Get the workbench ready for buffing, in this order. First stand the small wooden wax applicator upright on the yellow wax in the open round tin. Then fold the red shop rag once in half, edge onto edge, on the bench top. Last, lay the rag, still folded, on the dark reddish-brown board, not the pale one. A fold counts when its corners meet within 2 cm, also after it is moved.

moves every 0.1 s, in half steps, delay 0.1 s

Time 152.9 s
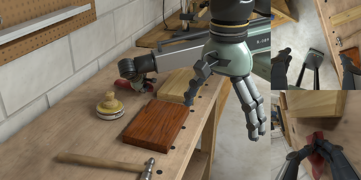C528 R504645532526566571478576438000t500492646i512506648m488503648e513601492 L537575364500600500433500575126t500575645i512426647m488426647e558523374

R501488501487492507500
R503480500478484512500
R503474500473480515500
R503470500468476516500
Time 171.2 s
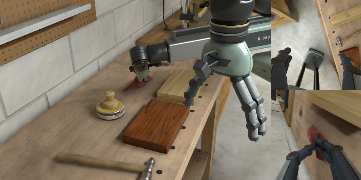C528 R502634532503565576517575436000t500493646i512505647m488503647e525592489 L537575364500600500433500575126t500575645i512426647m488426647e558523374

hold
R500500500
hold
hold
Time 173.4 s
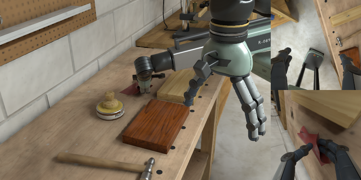C528 R504643531500567574504574433021t500480646i512519646m488518647e528598490 L537575364500600500433500575126t500575645i512426647m488426647e558523374

hold
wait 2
R502492484
R502486470499502501500
R505476462496504504500
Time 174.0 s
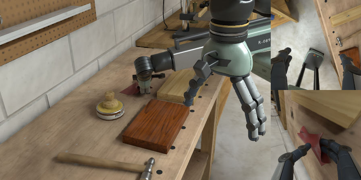C528 R504642529500567574504574433024t500479645i512520647m488520647e528597488 L537575364500600500433500575126t500575645i512426647m488426647e558523374

R508470465490508507500
R513460476480514511500
R517452486473520515500
R523448495470526518500
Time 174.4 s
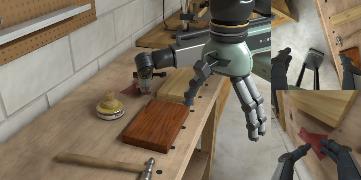C528 R505637524501572569497569428024t500479645i512520647m488520647e530589487 L537575364500600500433500575126t500575645i512426647m488426647e558523374

R524446496468528519500
R524446496467528520500
R524448496466526519500
R520456498471522516500
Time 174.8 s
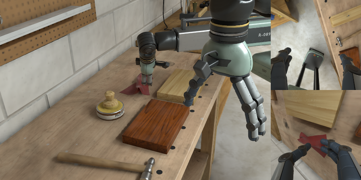C528 R509628522502584553477552418024t500479645i512520647m488520647e534576495 L537575364500600500433500575126t500575645i512426647m488426647e558523373

R517466498478516512500
R510478499
R504490499494504503500
hold
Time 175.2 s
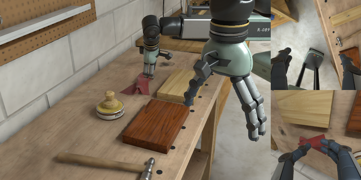C528 R512623522500590543466540415024t500479645i512520647m488520647e537570499 L537575364500600500433500575126t500575645i512426647m488426647e558523374

hold
hold
R500500506496506504500t500498500i500502500m500502500
R500500511491512508500
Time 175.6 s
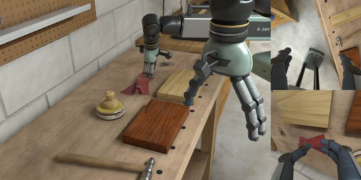C528 R512623522500591542466540415024t500479645i512520647m488520647e537570499 L537575364500600500433500575126t500575645i512426647m488426647e558523374

R499502520485522514500
R501504524480528516500
R501506527477532519500
R501506530475534521500
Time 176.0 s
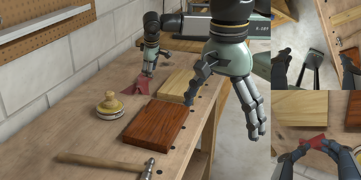C528 R512624525498594534452529417028t500477645i512522647m488522647e538569507 L537575364500600500433500575126t500575645i512426647m488426647e558523374

R499506528477534522500
R499508528477534522500
R499508528475534521500
R501510530475534521500
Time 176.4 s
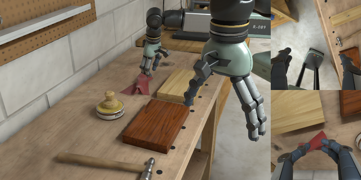C528 R511626529491597521433510426028t500477645i512522647m488522647e542569517 L537575364500600500433500575126t500575645i512426647m488426647e558523373

R499510531474534522500
R499512531477534522500
R499514531477534522500
R498516530477534522500
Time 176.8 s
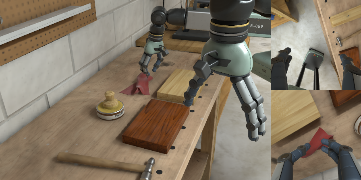C528 R511628534482598509419490442028t500477645i512522647m488522647e548571527 L537575364500600500433500575126t500575645i512426647m488426647e558523374

R498520530477534522500
R496522531477534522500
R496526534480534522500
R495530535480534522500
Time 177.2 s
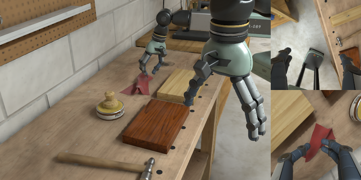C528 R510632539470595500412472462028t500477645i512522647m488522647e554575535 L537575364500600500433500575126t500575645i512426647m488426647e558523374

R495534535480534522500
R495536532481534521500
R496540525484528518500
R498544518488520511500
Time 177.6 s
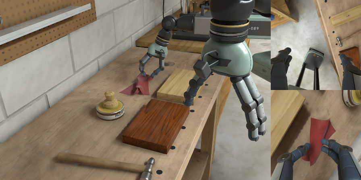C528 R509638545458591497411458484028t500477645i512522647m488522647e559583541 L537575364500600500433500575126t500575645i512426647m488426647e558523374

R500546511493510507500
R500542506
R500528500
hold
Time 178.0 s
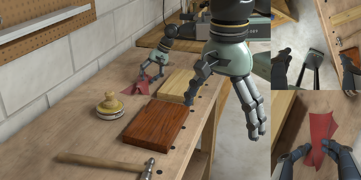C528 R508646547454589495412453492028t500477645i512522647m488522647e560590542 L537575364500600500433500575126t500575645i512426647m488426647e558523374

hold
hold
R500498500500500506500t500497500i500503500m500503500
R497498503498498513500
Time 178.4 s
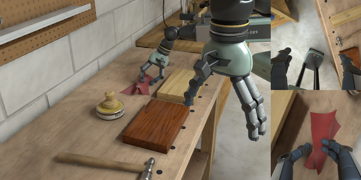C528 R508647547453588496412453492029t500476645i512522647m488522647e561590542 L537575364500600500433500575126t500575645i512426647m488426647e558523374

R496498504499496520500
R493496504498494521500
R489496503500496517500
R483496500498498510500
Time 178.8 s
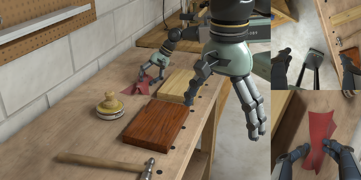C528 R507646548444582493418443490034t500474646i512525647m488525647e565592543 L538575364500600500433500575126t500575645i512426647m488426647e558523374

R479496498
R479496495
R480492497
R483488497
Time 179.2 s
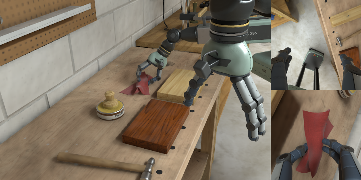C528 R503646547442581493419442490034t500474646i512525647m488525647e562593543 L537575364500600500433500575126t500575645i512426647m488426647e558523374

R486482500
R489482500
R493486498
hold
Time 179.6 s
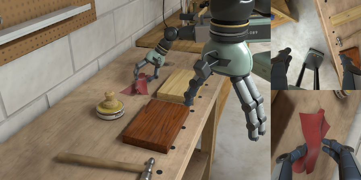C528 R501643547442581493419442490034t500474646i512525647m488525647e560591543 L537575364500600500433500575126t500575645i512426647m488426647e558523374

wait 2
Rt500505500i500495500m500494500
R503500500
R506500500t500505500i500495500
R507500502t500505500i500495500m500494500
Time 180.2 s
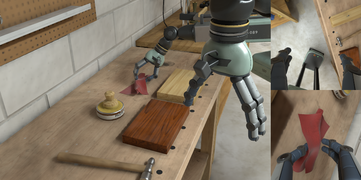C528 R501643547442581493419442490026t500478646i512521647m488520647e560591543 L537575364500600500433500575126t500575645i512426647m488426647e558523374

Rt500505500i500495500m500494500
R506500500t500505500i500495500m500494500
R506500500t500505500i500495500m500494500
R506500500t500505500i500495500m500494500
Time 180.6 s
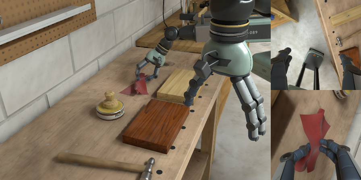C528 R502643547442581493419442490015t500483646i512516647m488514647e561591543 L537575364500600500433500575126t500575645i512426647m488426647e558523374

R506500500t500505500i500495500m500494500
R506500500t500505500i500495500m500494500
R506500500t500505500i500495500m500494500
R504500502t500505500i500495500m500494500
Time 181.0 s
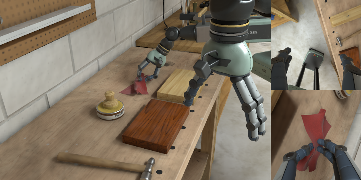C528 R503644547442581493419442490004t500489646i512511647m488508647e562591543 L537575364500600500433500575126t500575645i512426647m488426647e558523374

R504500502t500505500i500494500m500493500
Rt500506500i500494500m500493499
Rt500502499i500493499
Rt500504498
